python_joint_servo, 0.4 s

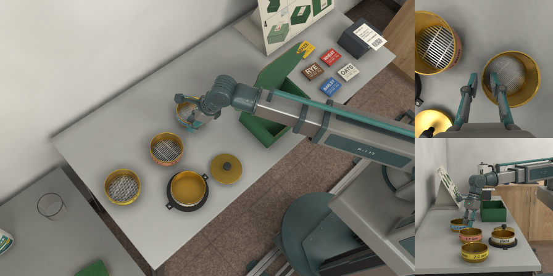R joints -29 87 39 101 5 -68 164, 629 341 36, 24 23 -94, 69 -72 0, 27. Torso joints 595. Camera 230 784 1135, 26 -36 -89, -67 -74 10
arm.servo_j([-0.503, 1.514, 0.039, 0.101, 0.091, -1.191, 2.860])
arm.gripper.move(0.027)
torso.move(0.595)

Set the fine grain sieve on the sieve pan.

arm.servo_j([-0.503, 1.513, 0.039, 0.101, 0.091, -1.189, 2.860])
arm.gripper.move(0.001)
